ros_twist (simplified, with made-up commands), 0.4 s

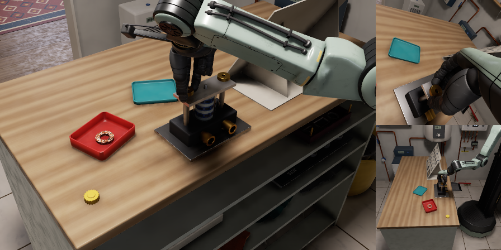R 632 82 149, 0 0 -100, 33 -94 0, 25, tips 21 32 149, 31 76 150, 8 77 149, -13 51 67. Camera 207 685 628, 45 -64 -62, -81 -58 2

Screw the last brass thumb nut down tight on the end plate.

twist: {linear: {x: 0.000, y: 0.001, z: 0.000}, angular: {x: -0.01, y: -0.01, z: 1.50}}
gripper: {position: 0.028}
thumb: {thumb_x: -0.001, thumb_y: -0.006, thumb_z: -0.002}
index: {index_x: 0.000, index_y: 0.003, index_z: 0.000}
middle: {middle_x: 0.000, middle_y: 0.003, middle_z: -0.001}
ring: {ring_x: 0.000, ring_y: 0.000, ring_z: 0.000}
